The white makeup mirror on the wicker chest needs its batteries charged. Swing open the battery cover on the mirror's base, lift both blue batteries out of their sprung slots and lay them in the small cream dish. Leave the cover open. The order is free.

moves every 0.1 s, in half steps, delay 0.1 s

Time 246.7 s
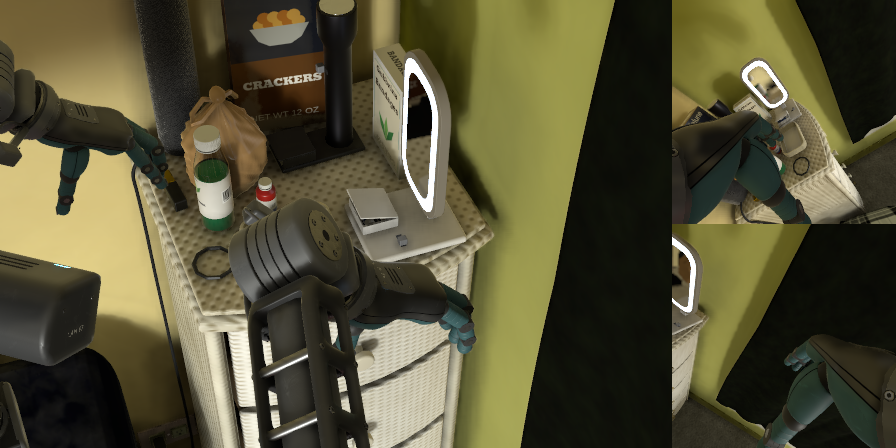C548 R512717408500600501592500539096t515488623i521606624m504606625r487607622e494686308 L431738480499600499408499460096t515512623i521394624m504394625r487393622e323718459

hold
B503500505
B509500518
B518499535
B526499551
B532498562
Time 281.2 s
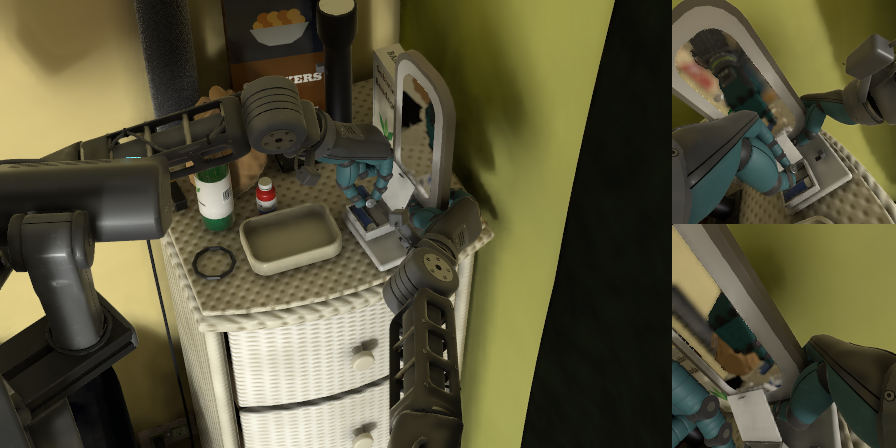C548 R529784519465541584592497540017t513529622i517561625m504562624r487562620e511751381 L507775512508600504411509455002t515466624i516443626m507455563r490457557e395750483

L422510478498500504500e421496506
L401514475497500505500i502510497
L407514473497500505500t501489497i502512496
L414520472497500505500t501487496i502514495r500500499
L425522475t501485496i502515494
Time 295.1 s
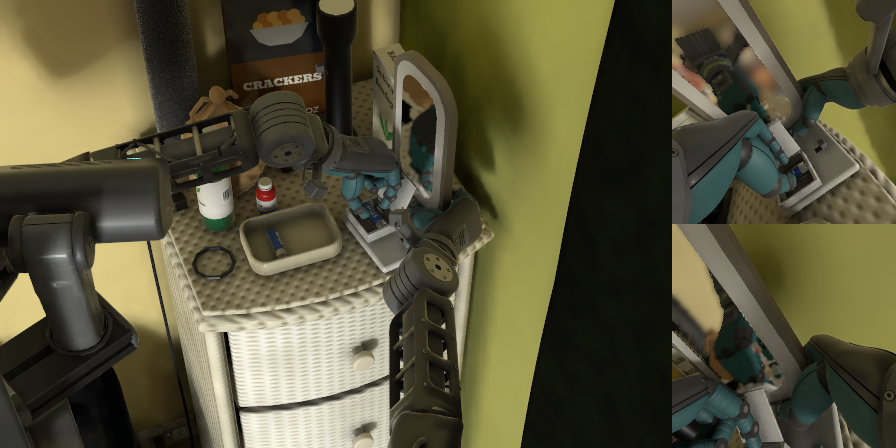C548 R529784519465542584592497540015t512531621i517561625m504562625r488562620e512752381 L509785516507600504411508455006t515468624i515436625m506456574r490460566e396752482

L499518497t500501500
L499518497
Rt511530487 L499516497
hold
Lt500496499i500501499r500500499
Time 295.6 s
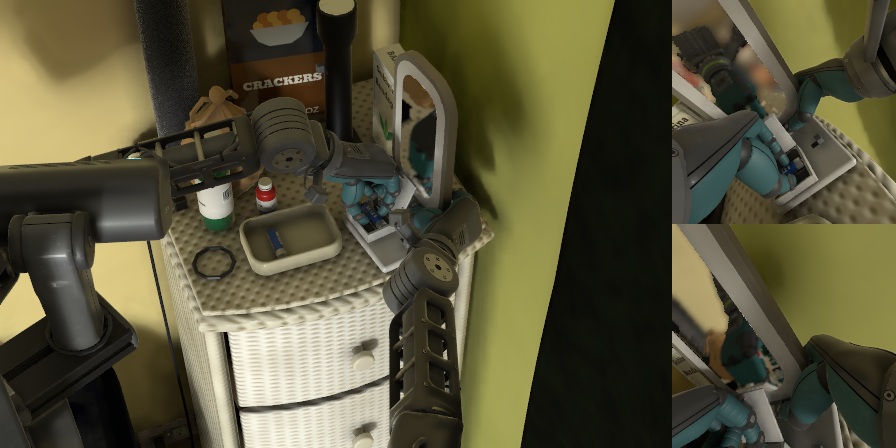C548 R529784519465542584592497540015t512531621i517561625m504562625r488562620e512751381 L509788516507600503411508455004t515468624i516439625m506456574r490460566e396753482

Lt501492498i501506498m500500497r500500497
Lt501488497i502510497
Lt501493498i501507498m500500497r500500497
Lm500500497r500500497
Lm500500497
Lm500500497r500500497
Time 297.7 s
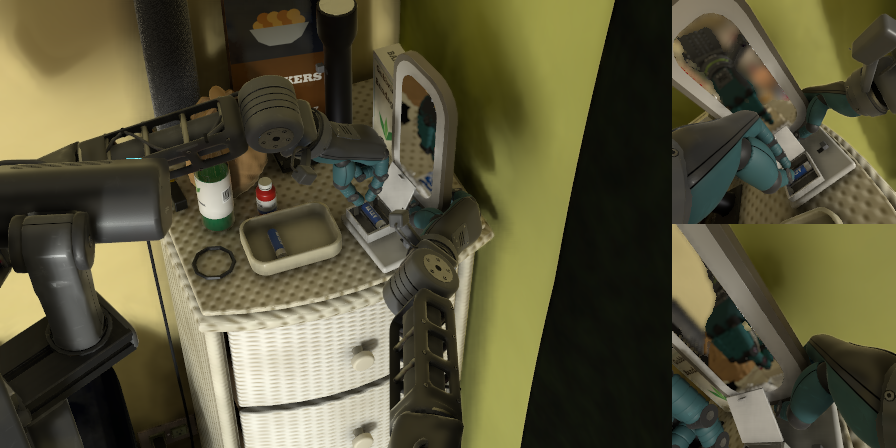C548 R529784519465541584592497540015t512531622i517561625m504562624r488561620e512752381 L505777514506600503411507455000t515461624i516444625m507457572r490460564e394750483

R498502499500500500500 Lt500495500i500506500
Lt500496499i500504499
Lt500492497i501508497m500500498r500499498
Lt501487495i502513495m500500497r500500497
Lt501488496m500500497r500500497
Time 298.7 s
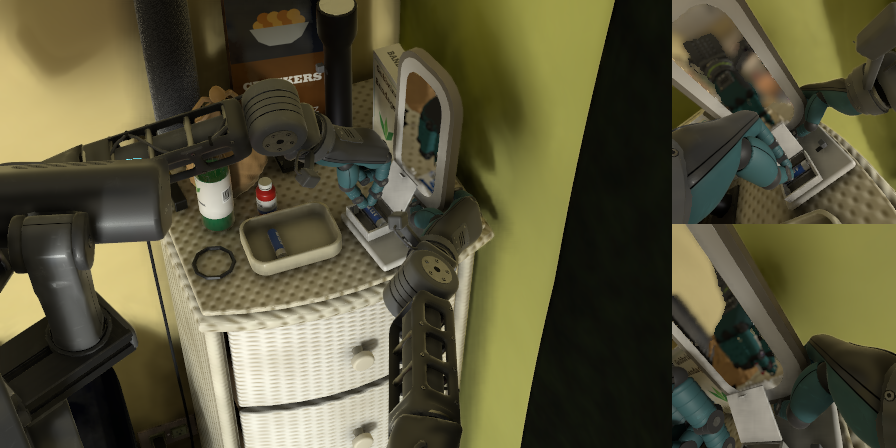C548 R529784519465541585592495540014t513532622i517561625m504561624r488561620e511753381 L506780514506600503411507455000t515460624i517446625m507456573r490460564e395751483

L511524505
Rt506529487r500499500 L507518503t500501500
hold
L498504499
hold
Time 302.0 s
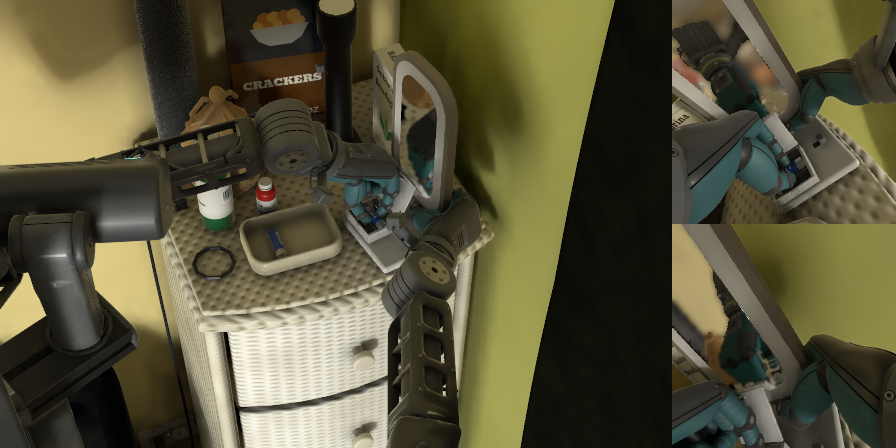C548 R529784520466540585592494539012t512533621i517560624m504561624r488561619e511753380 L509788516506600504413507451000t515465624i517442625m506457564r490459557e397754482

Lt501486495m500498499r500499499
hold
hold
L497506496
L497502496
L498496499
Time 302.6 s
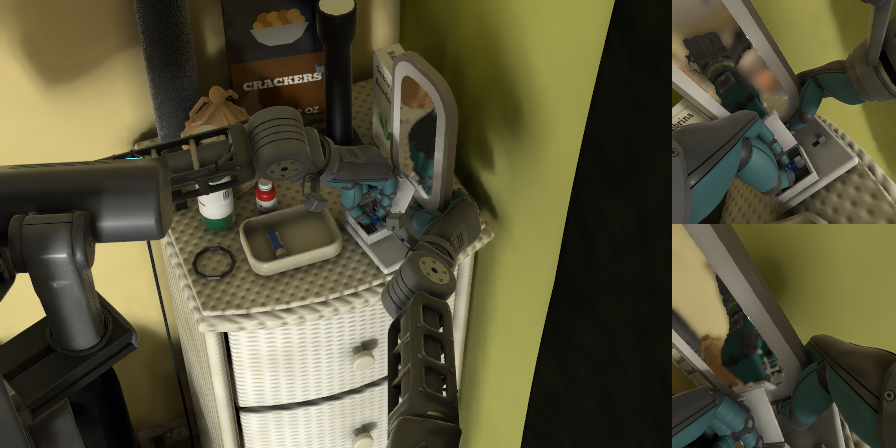C548 R529784519466540585592495539011t511534620i517560624m504561624r488561619e511753380 L508788515509599505413511451000t515463623i516441625m506455563r490457556e394755482

L500494500i503518493
L500494500
hold
L499498497
hold
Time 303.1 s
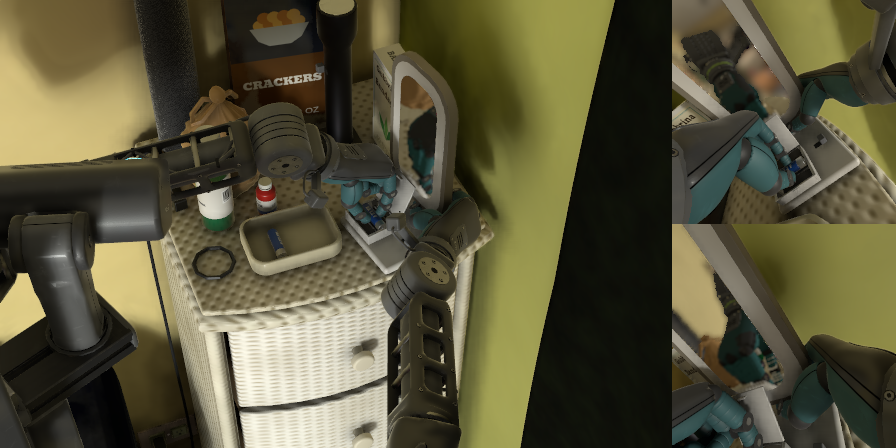C548 R529784519466540585592495539011t511534620i517560624m504561624r488561619e511753380 L508787516509599505413510451000t516464624i518442625m506455563r490457556e395754482

Lt502482494i501519492
L497500496t503478491i502523489
Rt508526489 L494498495i503524489
L493496497t504477490
L495494497
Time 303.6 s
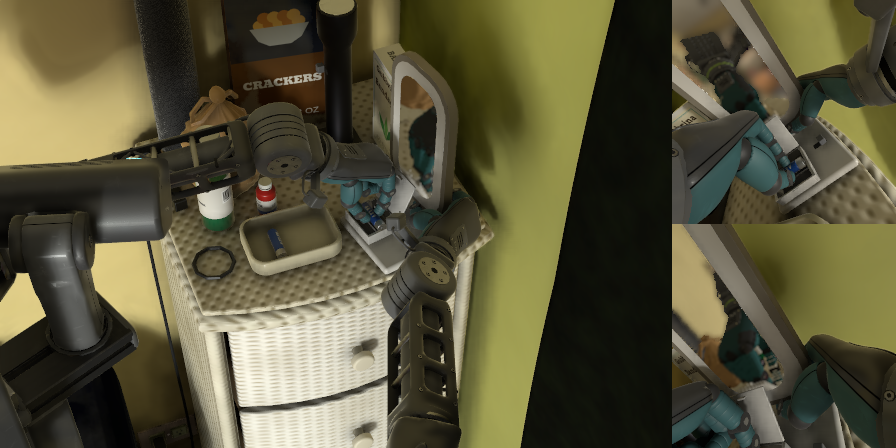C548 R529784519466540585592495539011t511534620i517560624m504561624r488561619e511753380 L508786515509599505413510451000t515463624i516442625m506455563r490457556e395754482

hold
Lt503482493i504519492
Lt502488496i503513495m500500501r500500501
Lt501493498i501508497m500501503r500501502
L499500497t500495499i497507498m500501504r500501504
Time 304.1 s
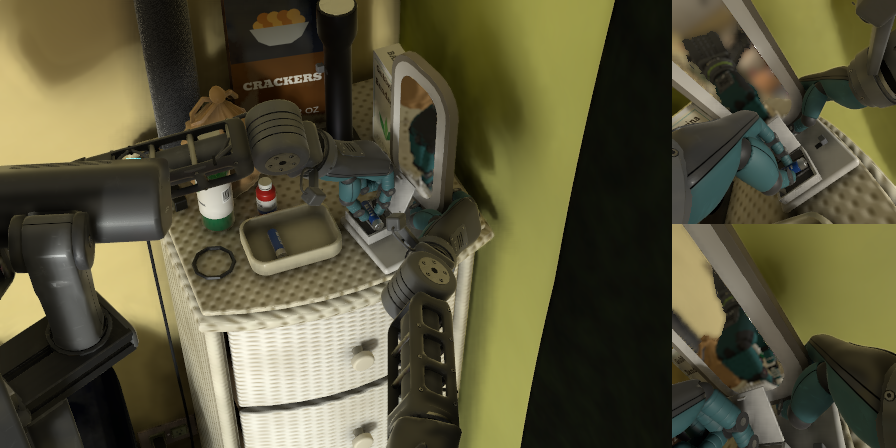C548 R529784519466540585592495539011t511534620i517560624m504561624r488561619e511753380 L507785515509599505413510451000t516464624i519442625m506455563r490457556e394754482

R495520496 L495490496i499506498m500501504r500501504
R495518496 L489476495499500502500t502493498m500500504
R495514496 L474470490498502504500i501506498m500500503r500501502
R497512496 L460472487497502505500t499497499i500503499
R497510496 L439482484497504505500t499496499i500504499
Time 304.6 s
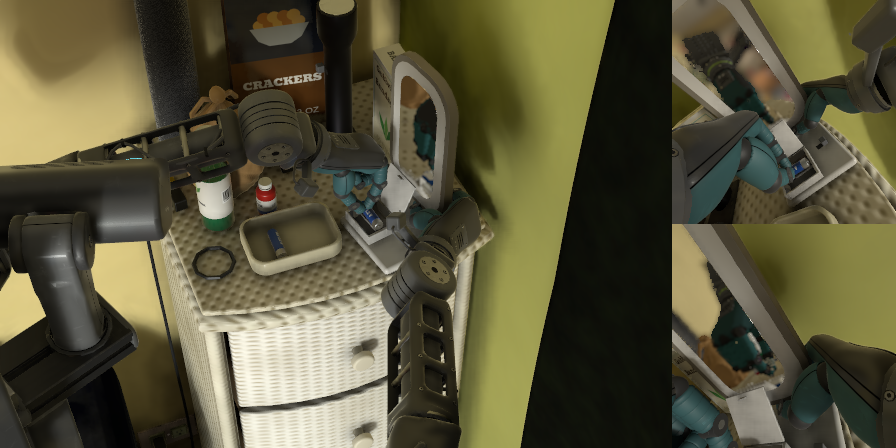C548 R529784519466541585592495539011t511534620i517560624m504561624r488561619e511753381 L504780514507600504413509452000t517460623i517447624m507456569r490459561e393752483

R497508496 L442492487497506505500t499500502i500499502m500500505r500501505e446486505
Rt510526489r500498500 L464500492
Lt499498501i500501501r500500504
Lt500495498i501505498
Lt501485494i502515494m500500498r500499498
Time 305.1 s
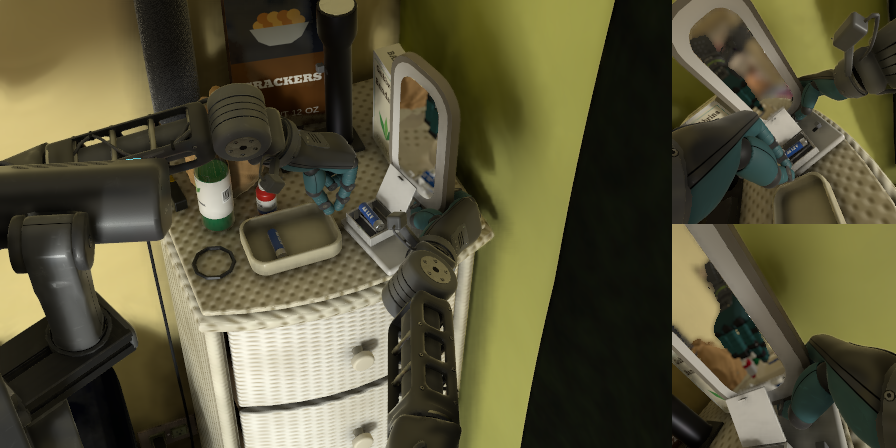C548 R529784519466541585592495540011t510534620i517560624m504561624r488561620e511753381 L495778511505600503411506454000t515459625i516446626m507456574r490460566e383750484

R498500499500500500500 Lt502476489i504523489m500500497r500500497
Lt503475488i505524488m500500497r500500497
R498502499 Lm500500497r500500497
Lt504477489i505522489m500500497r500500497
Rt511525490r500497500 Lt504478489m500500497r500500497
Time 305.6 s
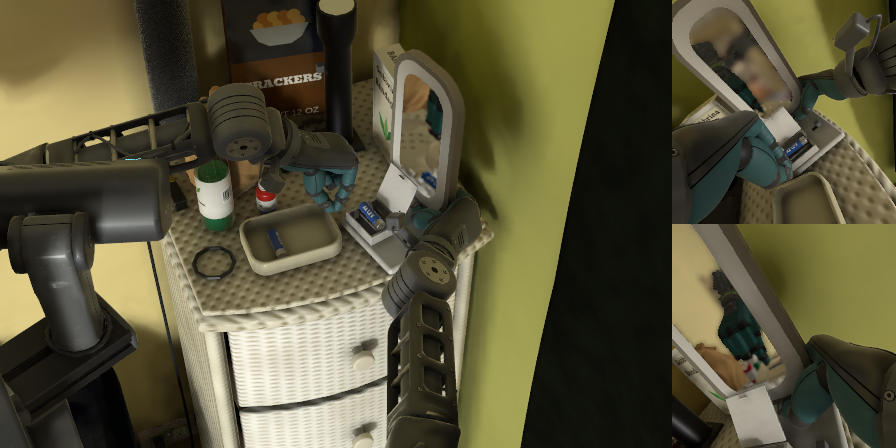C548 R529784519466540585592494539010t511535620i517560624m504561624r488561620e511753381 L495778511505600503411505454000t514457623i517449625m507456570r490460562e384750484

R498504499 L504500500t504480489i505520489
R498510499 L521500501501496498500t502490494i503510495m500500501r500500501
R496516498 L537500502501494498500t501506499i501495500m500500505r500500504
R496522498t511529488i503474490m501485495r500496499 L542502505501494498500t500514501i499486502m500500506r500500506
R497524496 L538504505501494498500t500514501i499486502
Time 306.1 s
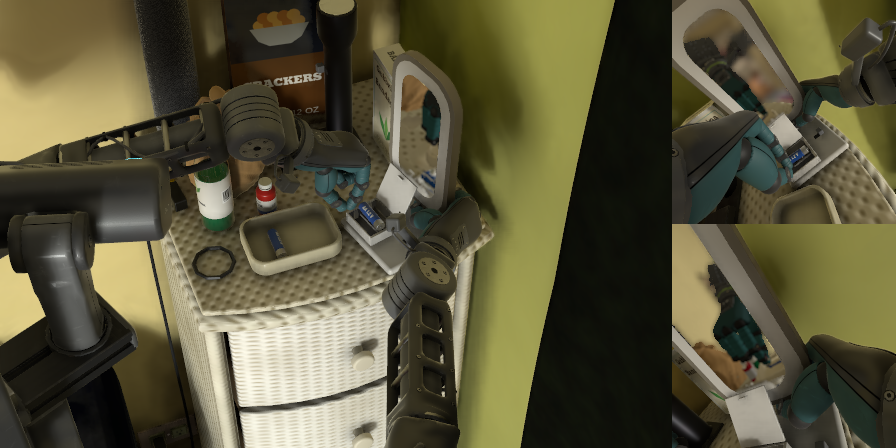C548 R529784520466540585592493540010t511534620i517559624m504560624r488560620e510753381 L500778512505600503413506452000t515460622i518447624m507456571r490460563e388750484

Rt511531487m500486495r500497499 L531510504t500509501i498491501
Rt508531486i501475488r500498500 L525514503500498500500i499498500
R495522496 L517518506500498500500t500499501i499501500
L511516505
Li499501500
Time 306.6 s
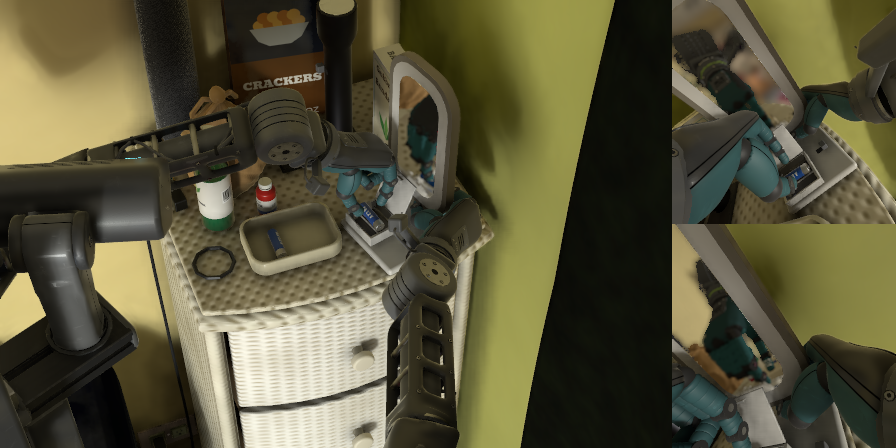C548 R530784520466539586592495539010t511533621i520558625m504559625r489560620e510754381 L508781514506600504414507449010t515471624i516436626m507456574r490460566e396751483

L501504498t500499500
Lt500499500
hold
L497504496t500499500
L495510496
L495516496
L497520496
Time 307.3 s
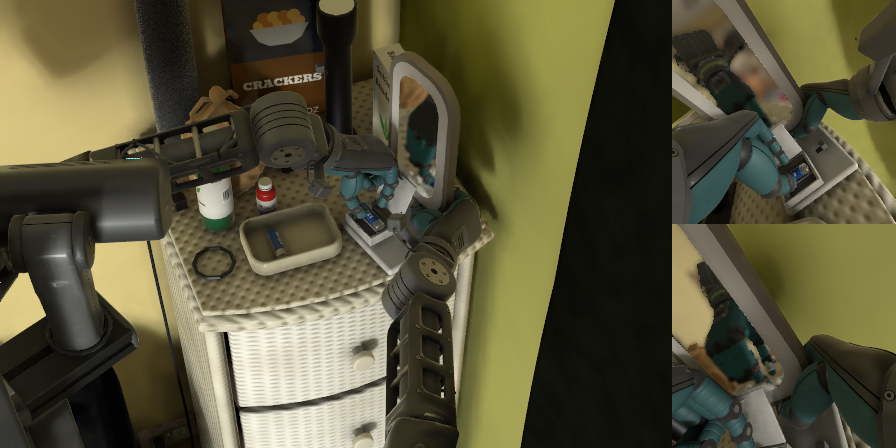C548 R530784520466539586592495538010t511533621i520558625m504559625r489560620e510754381 L508782514506600504414507449008t515469624i515436626m507456574r490460566e396752482

L497520496
L499518497
L500514500
L498512499
hold
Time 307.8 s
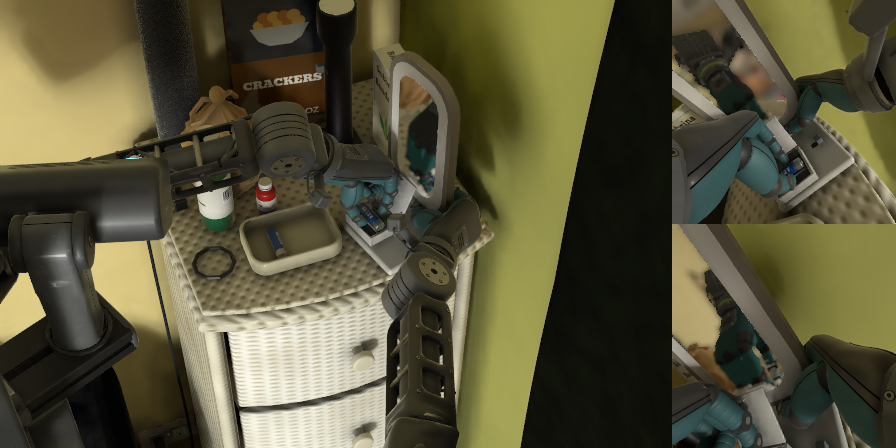C548 R530784520466539586592495538009t511533621i520558625m504559625r489560620e510754381 L508786514506600504414507449006t515468624i515436626m507456574r490460566e396754482

hold
Lt500503501i500503500
Li501506500
hold
Li501506500
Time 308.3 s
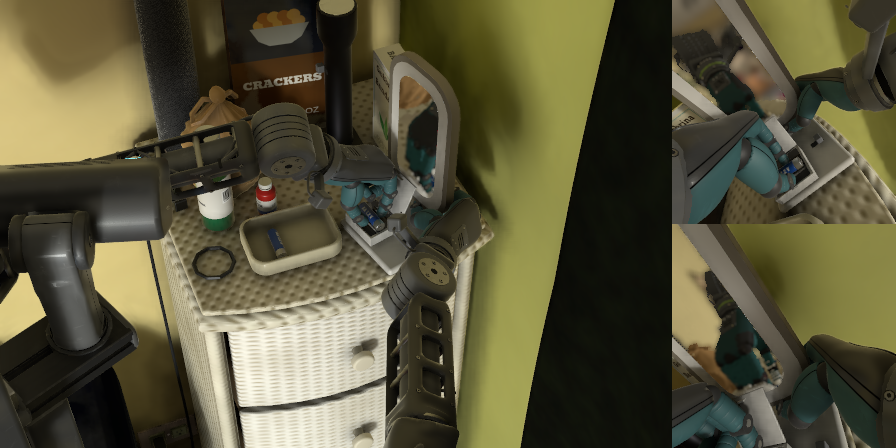C548 R530784520466539586592495538009t511534621i520558625m504559625r489560620e510754381 L508786514506600504414507449004t515467624i515439626m507456574r490460566e396754482

Lt500497499i501505498
Lt501491497i502512495m500500498r500500498
Lt502484495i503517493m500500497r500500497
Lm500500497
L499502497m500500497r500500497
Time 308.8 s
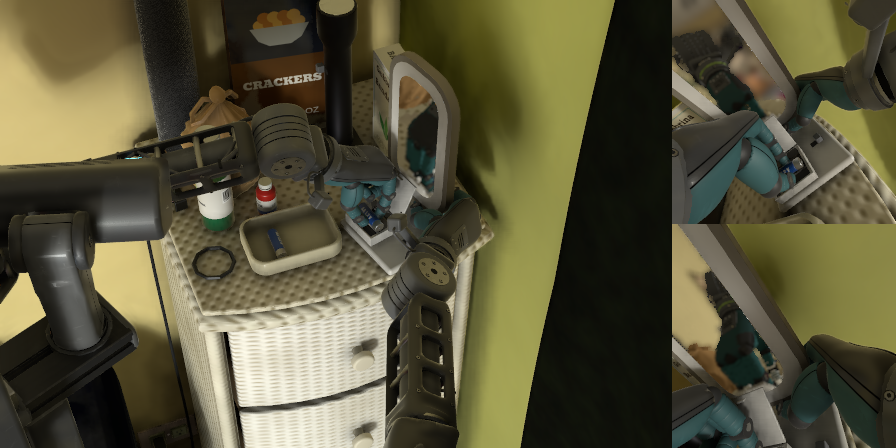C548 R530784520466539586592495539009t511534621i520558625m504559625r489560620e510754381 L508787514506600504414507449001t515466624i516442625m507456572r490460564e396754482

Li502517494m500500497r500500497
Lm500500497
Lt502485495m500500497r500500497
hold
Lm500500497r500499497
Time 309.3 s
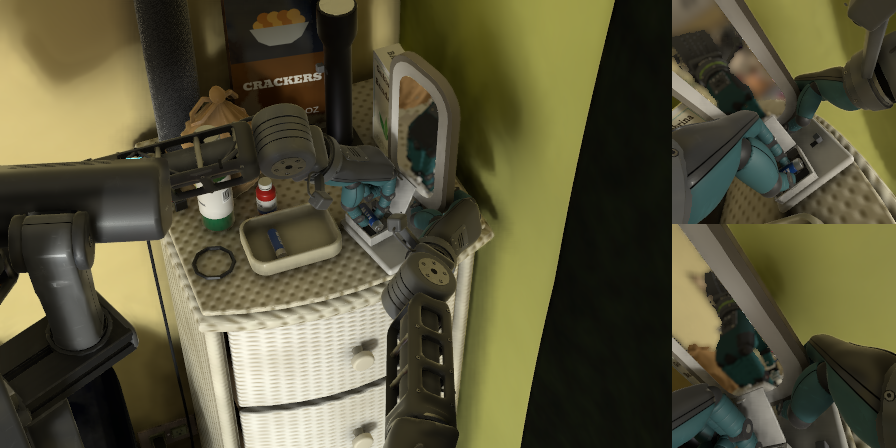C548 R530784520466539586592495539009t511534621i520558625m504559625r489560620e510754381 L508787514506600504414507449001t515466624i516443626m507456568r490460560e396754482

L499498497
L499494497
L498488499m500500497r500499498
L498486499
L495486497
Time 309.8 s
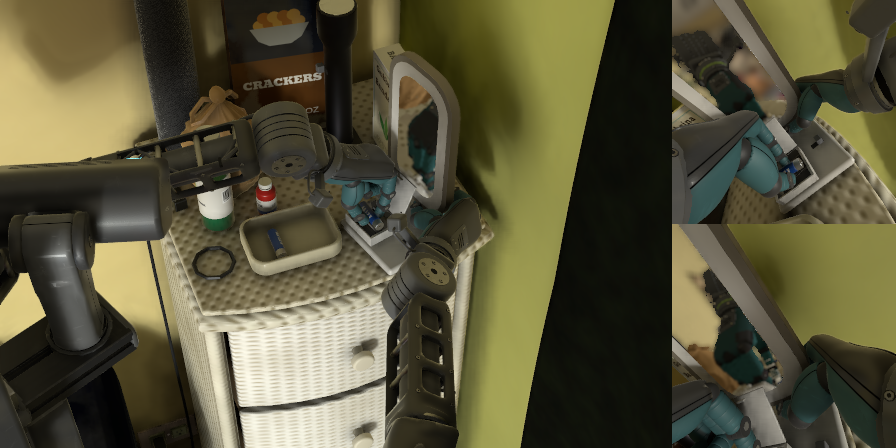C548 R530784520466539586592495539009t511534621i520558625m504559625r489560620e510754381 L508785514506600504414507449001t515466624i516443626m507456565r490458557e396753482

L494484495
L487476494
L482470491
L482476491
hold
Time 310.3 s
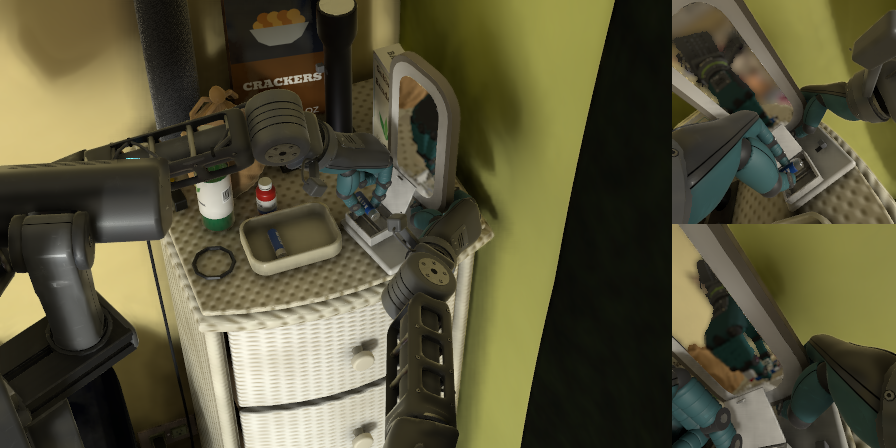C548 R529784520466539586592495539009t511534621i520558625m504559625r489560620e510754381 L506779513506600504414507449001t515466624i516443626m507456563r490458556e394751483

hold
L498502499
hold
L470504497499504502500
L430506493498510504500e430492506
L409512491497512505500
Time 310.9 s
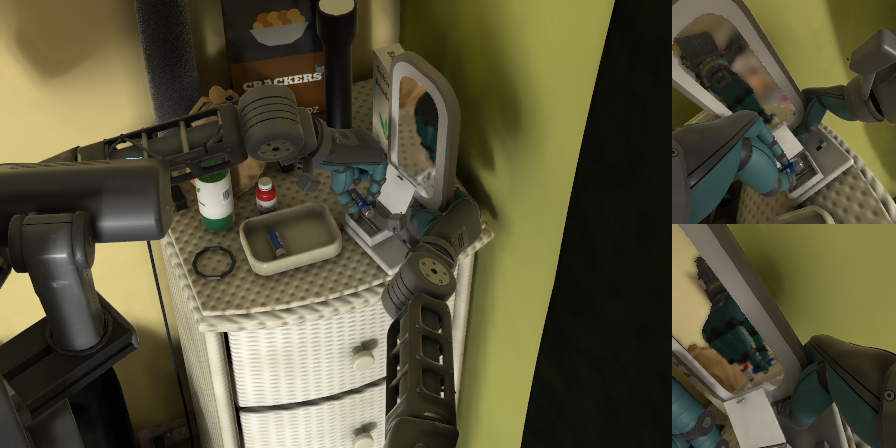C548 R530784520466539586592495539009t511534621i520558625m504559625r489560620e510754381 L503778512506600504414507450001t515466624i516443626m507456563r490458556e392751483

L416518490497510505500
L441530489496508503500
L463538489
L480538490
L489532495
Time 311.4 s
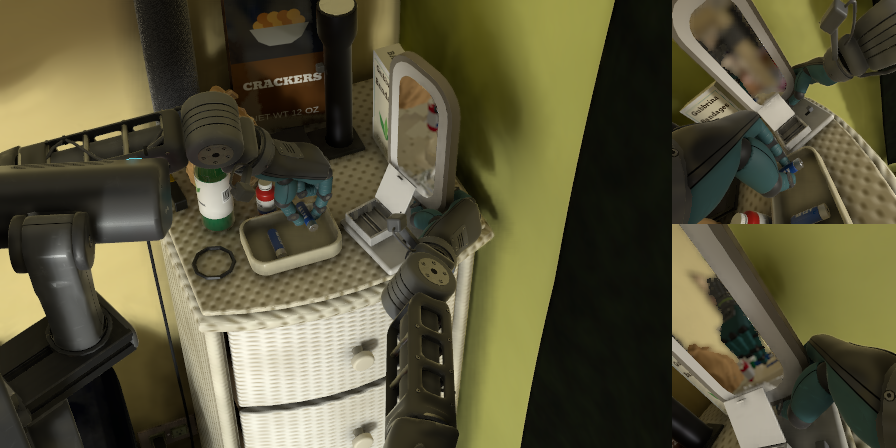C548 R529784520466539586592495539009t511534621i520558625m504559625r489560620e510754381 L486783510504600502410504457001t515466624i516443626m507456563r490458556e374751483

R496520494 L495528496t503484494i503515494m500499500r500499500
R496518494 L499522497
R495514496 L499520497
R495512496 L498520499
L499516497
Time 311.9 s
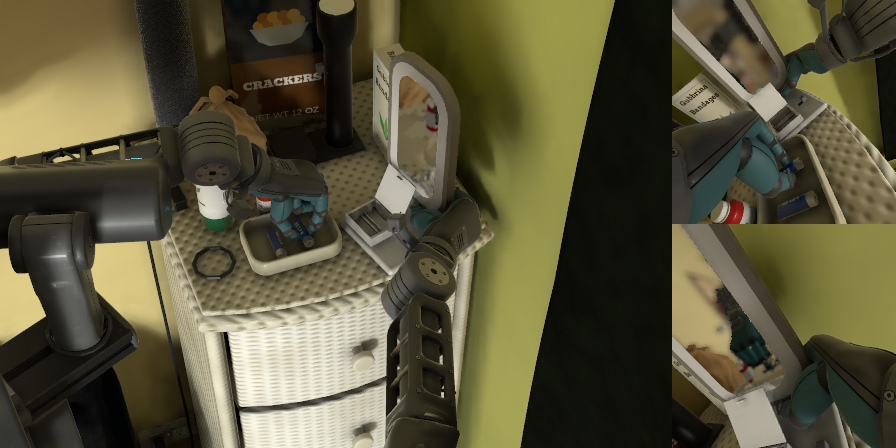C548 R529784520466539586592495539009t511534621i520558625m504559625r489560620e510754381 L484790509503600501410504457001t516466624i517443626m507455563r490457556e372752482

hold
R497512496
hold
Rt508528489i500477490m501488495 Lt502486496i502514495
R497510496t503513496i500489496m500494498r500499500 Lt501494498i501507498
R499508497t500499500i500501500m500501500r500501500 Lt500501500i500499500
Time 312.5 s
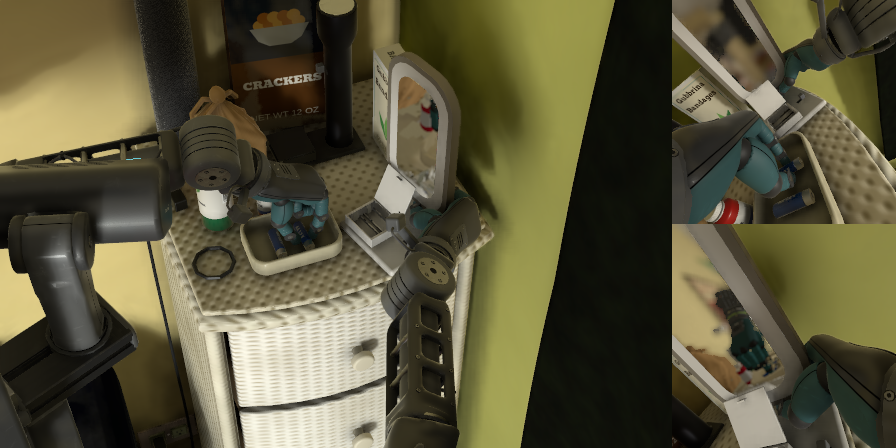C548 R529784520466540585592494539010t511534621i519558626m504559625r489560620e510754381 L484791509504600501410504457001t516465624i517442626m507455563r490457556e372753482

R499506497t500498500i500502500m500502500r500503500 L498506499t500503500i499497500
R499504497t500496500i500504500m500504500r500505500 Lt500504500i499496500
Rt502492501i500510499m500510499r500508501
R501502498t504489503i501511499r499510501
Rt504494503i501507500m500505500r498511502 Lt500503501i500498500
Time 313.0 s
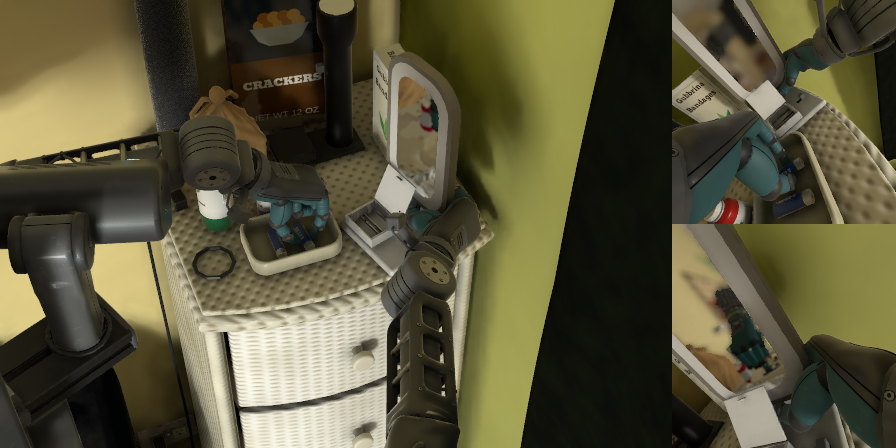C548 R529784519466541585592495540024t511527621i520566625m504567625r489564620e511753381 L484791509504600501410504457005t516468623i517439626m507455563r490457556e372753482

Rt504497502i501501500r498509502 Lt500504501
Rt502502501i501500500r499503501 Li500498500
Rt502511499i500495499m500497499r499500501
Rt502518496i500492498m500496498 Lt500504501
R501500498r499494500 L498494499
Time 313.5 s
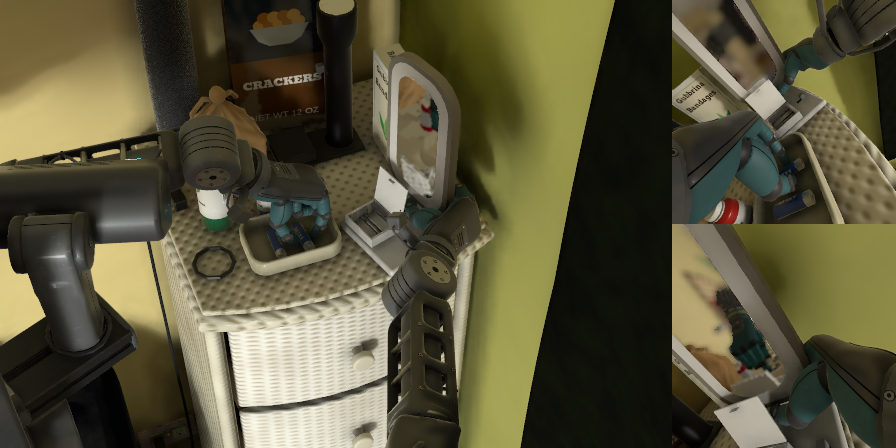C548 R529784519466541585592495540027t515526624i521568625m504568625r488571621e511753381 L484791509504600501410504457008t516469623i517437626m507455563r490457556e372753482

R504496495t501512498m500497500r499492500 L498478499t500504501i500501500
R511492487t502505499i500499500m500499500 L499462497t500501500i500499500m500501502r500501502
R518488477t502502500i500501501m500500501 L501456498t500498500i499499500m500501505r500501505
R523486471t502500500i500501501r500498499 L498454495m500501506r500503506
R526486470t503500500i500501500 L497448492t499498500r500502507
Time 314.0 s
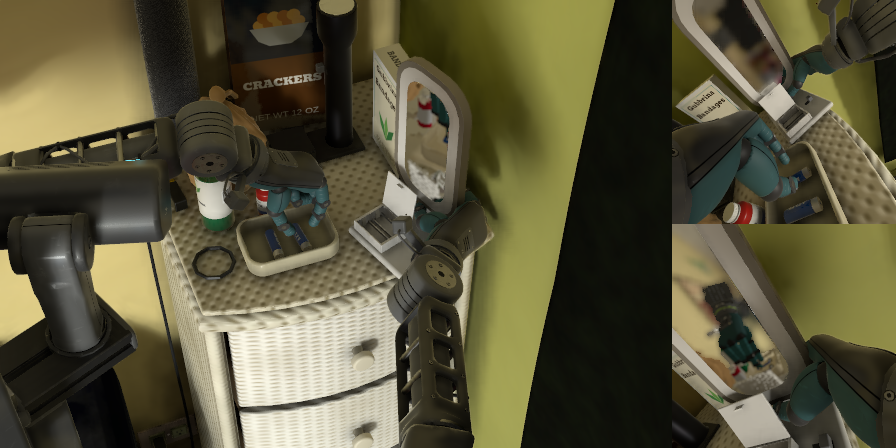C548 R532783516466541585592495539022t512530623i521566625m504567625r487566622e515753378 L484784509503600501410504457010t516471624i516436626m507456566r490458559e372751483

R525486467t503500500i500502500 L494442488m500502504r500501505
R526486464t504500500m500501500r501499500 L494440486t499500500m499501504
R524482454 L493438483r500500502e500474504
R521478443t504500500 L494440484m500500502
R516472430 L496458489m500500502
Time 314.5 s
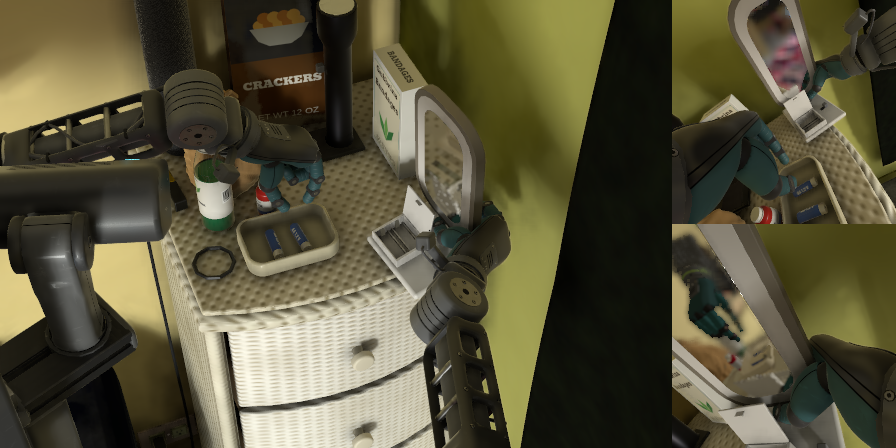C548 R538779506466541585592495539027t511526624i521568625m504568625r488566622e527753368 L483768505503600501410504457008t515470624i516436626m506457572r490460566e373746484

R514470425 L498482495m500499502
R511478445i500501500
R505490476
hold
hold
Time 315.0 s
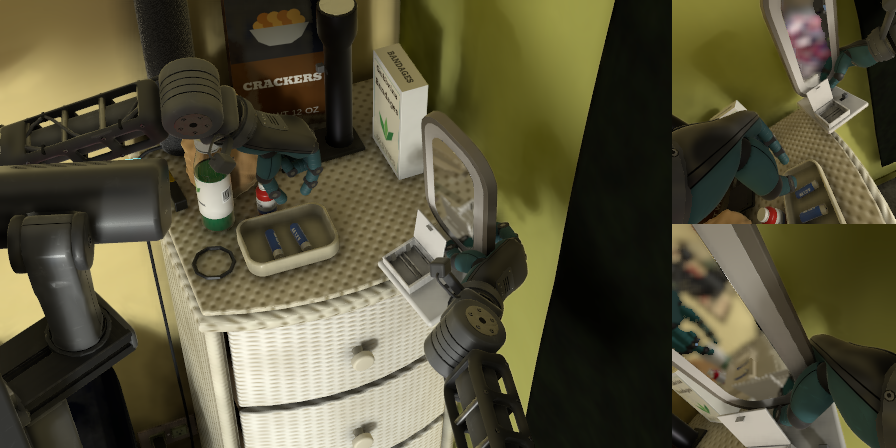C548 R540775493466541585592495539029t510524624i521569625m504568625r488566622e538752353 L482764504503600501410504457008t515470624i516436626m506457574r490460566e373744484

hold
hold
R501496503499500502500
L503498504
Rt505502500
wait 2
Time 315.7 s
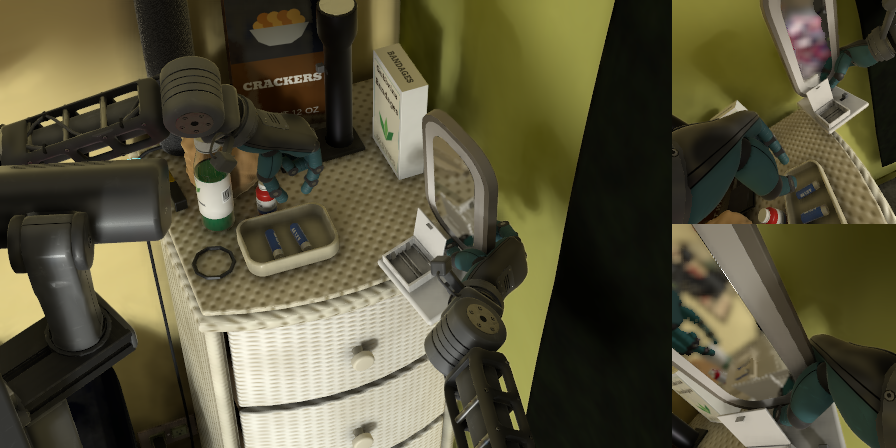C548 R540775493466541585592495539029t510524624i521569625m504568625r488566622e538752353 L482764505503600501410504457008t515470624i516436626m506456574r490460566e373744484

Rt505506500i500498500m500499500
Rt506516497i500493499m500496499r500497499
Rt507527492i499487497m500493498r500496499
Rt508531489i499485496m501492497r500495498
Rt507528489i499489496r500494498
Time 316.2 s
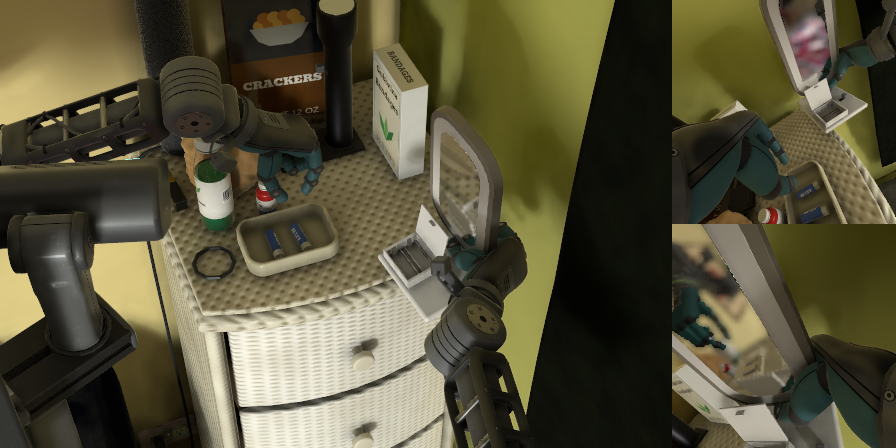C548 R540775493466541585592495539020t511529623i521563624m504566625r488566622e538752353 L482764505503600501410504457008t515470624i516436626m506456574r490460566e373744484

Rt507528489i500487496m501491497
Rr500495499
hold
hold
R494496513495504502500
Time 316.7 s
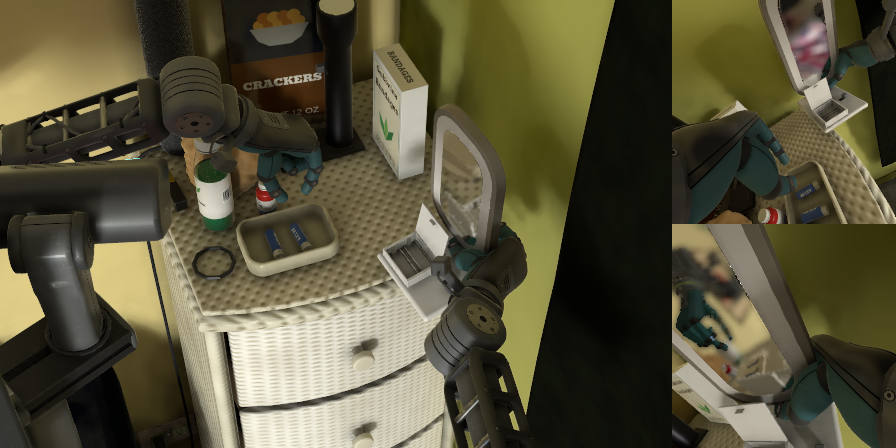C548 R540775493466541585592495539019t511530623i521563624m505565625r487565621e538752353 L482764505503600501410504457008t515470624i516436626m506456574r490460566e373744484

R489496523488508501500
R483494532486512502500
R486496529486512502500
R485498531486510502500
R485498531488510503500
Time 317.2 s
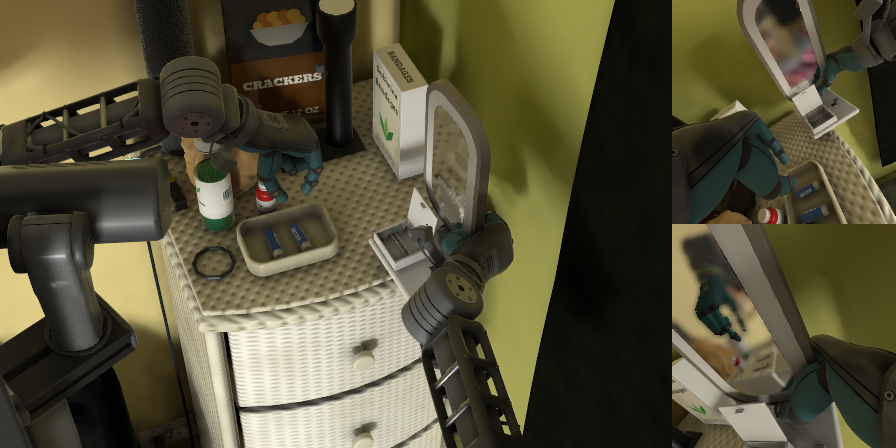C548 R537775499472549583595500532019t511530623i521563624m505565625r487565622e534748361 L482764505503600501410503457008t515470624i516436626m506456574r490460566e373744484

R484498532490508502500
R483500534493506501500
R485500535496504500500
R484500537497504501500
R484502537497504501500
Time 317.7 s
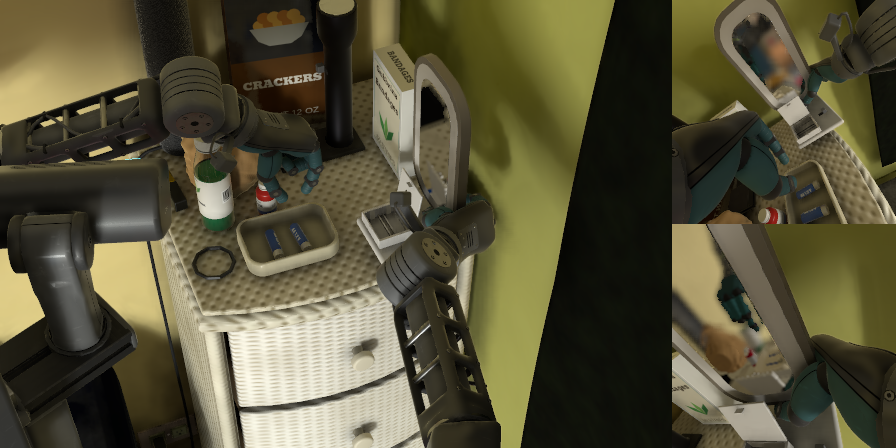C548 R533776508476554581596502527019t511530623i521563624m505565625r487565621e525745372 L482764505503600501410504457008t515470624i516436626m506456574r490460566e373744484

R484502539
R485502535497504501500
R485502531
R489506523t506528490m500492497r501495499
R495512515
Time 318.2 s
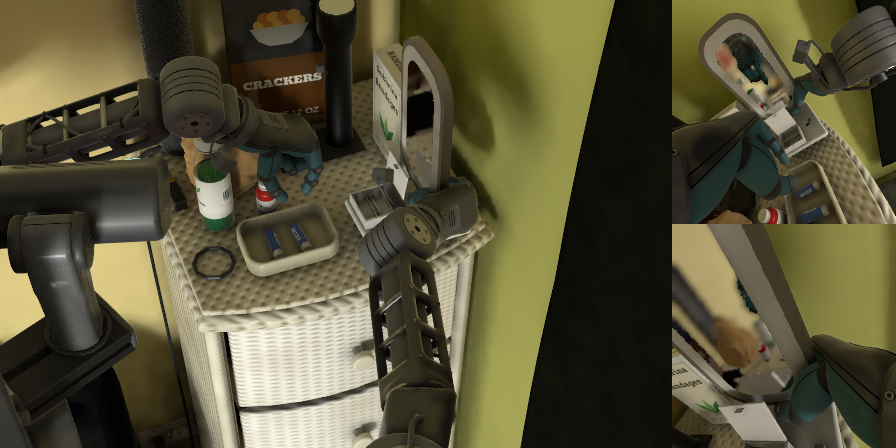C548 R529777517478555580597503524019t511530623i521563624m505565625r487565621e512744382 L482764505503600501410503457008t515470624i516436626m506456574r490460566e373744484

R497514510
R497512505
R498506504
hold
hold
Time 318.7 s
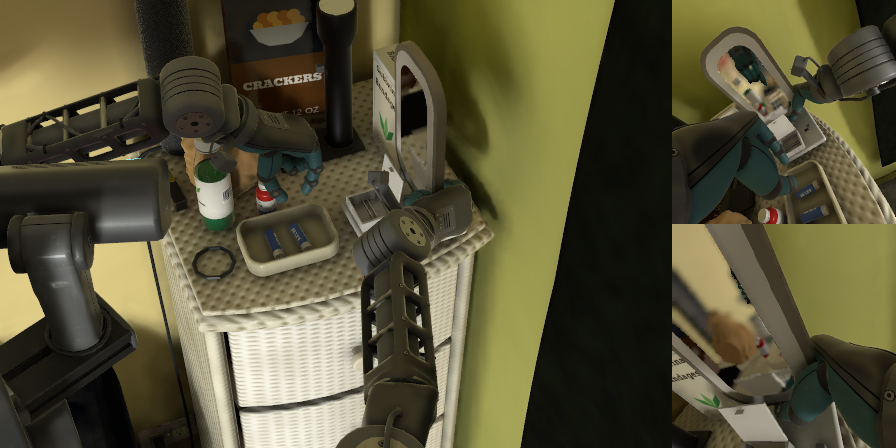C548 R529780519478555580597503524019t510530623i521563624m504565625r488565622e506745385 L482764504503600501410504457008t515470624i516436626m506456574r490460566e373744484

hold
R501502498501502503500
R501506498
R503510499501500503500
R502508501501500503500
R500508500
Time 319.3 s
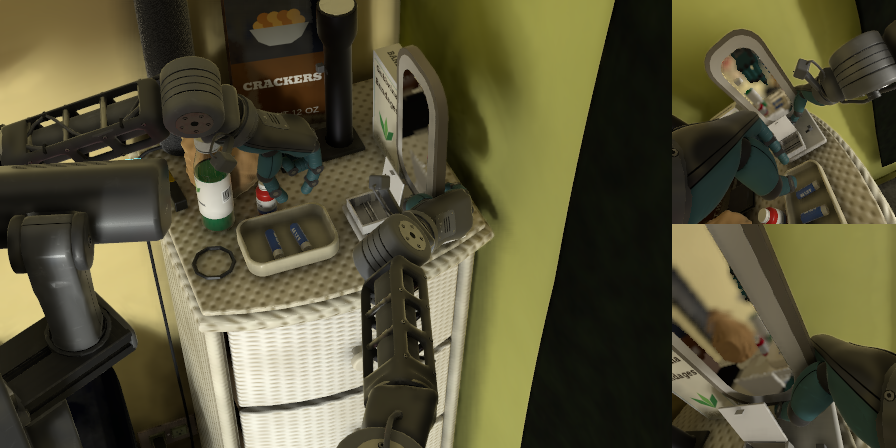C548 R529782519478554581597504523019t510530623i521563624m504565625r488565622e506746385 L482764505503600501410504457008t515470624i516436626m506456574r490460566e373744484

R498506499501500503500
R500504500
hold
R500502500499502502500
hold
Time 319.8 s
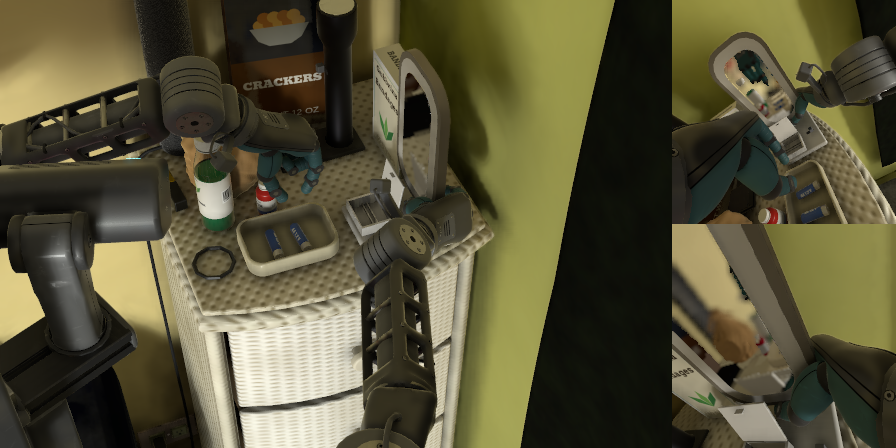C548 R529783519478554581597505523019t511530623i521563624m504565625r488565622e506747385 L482764505503600501410504457008t515470624i516436626m506456574r490460566e373744484

hold
Rt501507498i500505500m500508500r500508500
Rt497487499i499507500m500507499r501509501
Rt497484498i498506499m501506498r502510501
Ri499506499m501508500r503512501
R500500500t499494500i500509500m500510501r502512501
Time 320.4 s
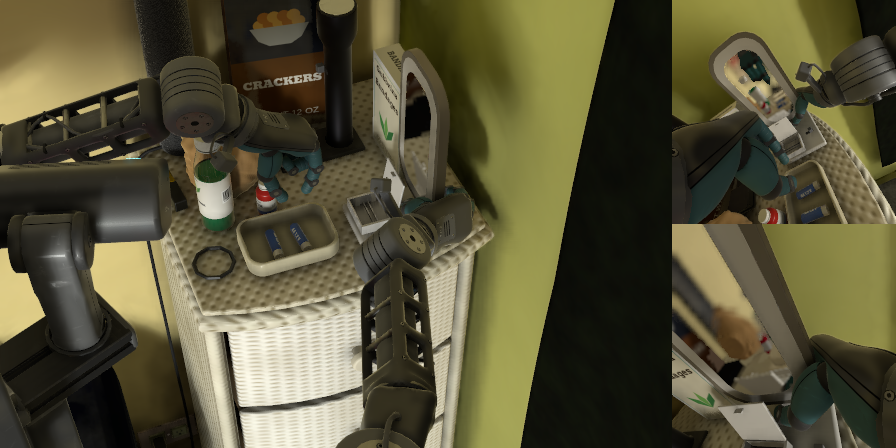C548 R529783519478554581597506522033t509522623i520568624m505571624r489573622e506747385 L483764505503600501410504457008t515470624i516436626m506456574r490460566e373744484

R500502500t501503502i501511501m500511502r500511500
Rt501507502i501511501m499507501r498508499
Rt501507501i501508500r496504498
Rr495502498
R500502500r495499499
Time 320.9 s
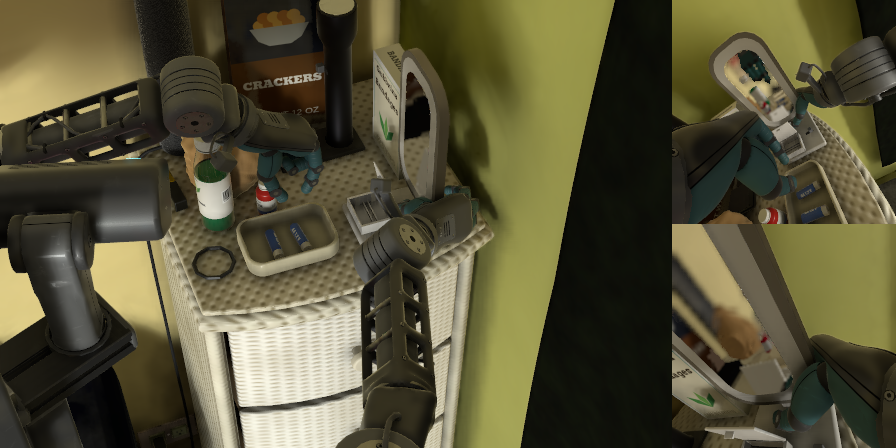C548 R529784519478554581597506523047t509521624i521583624m505584625r490586622e506747385 L483764505503600501410504457008t515470624i516436626m506456574r490460566e373744484

R500502500500500500500t500501500r495497500
Rt500501500r496495502
Rt501502499r497494502
R500502496r499494502
R499498493t501501499r500496502
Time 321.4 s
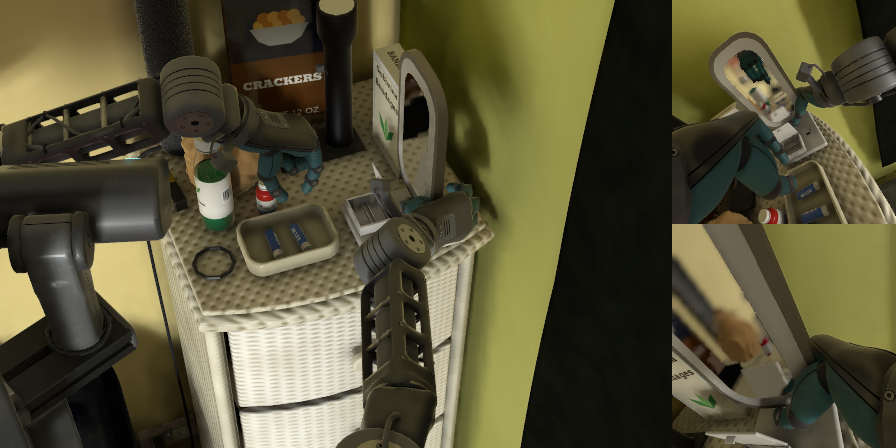C548 R529783520479553582597504523046t509523623i521585624m504584625r487583622e506747385 L483764505503600501410504457008t515470624i516436626m506456574r490460566e373744484

R503496488t501501499r501498502
R505496485t501502499r502501500
R504496482
R504494482t501501501r500503498
R504494482
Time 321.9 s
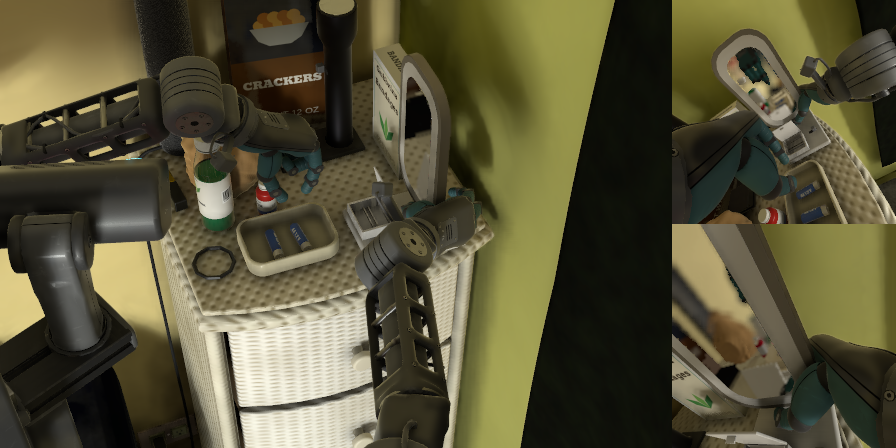C548 R529783517478554582597505522045t509523622i521585624m504584625r489581623e511747382 L483764505503600501410504457008t515470624i516436626m506456574r490460566e373744484

R503498488t501501501
Rr500501500
hold
R500500500
R497500496t500501501
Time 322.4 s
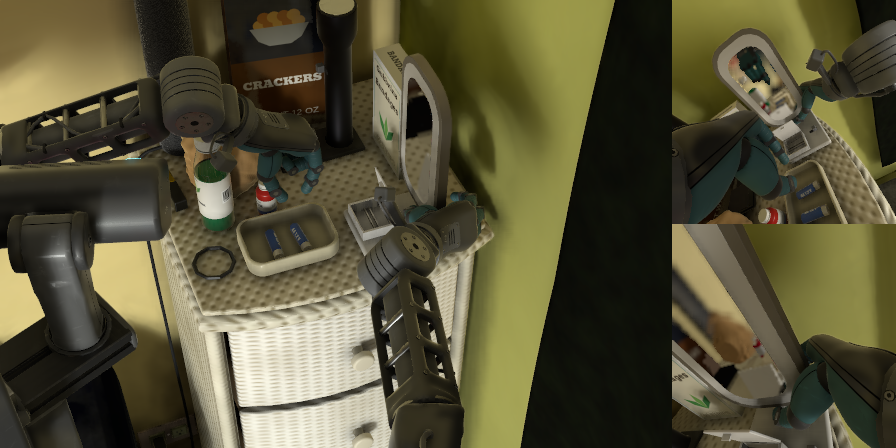C548 R530782514478554582597505523046t511523624i521585624m504584625r488583622e515747379 L482764505503600501410504457008t515470624i516436626m506456574r490460566e373744484

R495500493
R497500488
R498498481i500500501r500501500
R501498476
R501498474r499501499
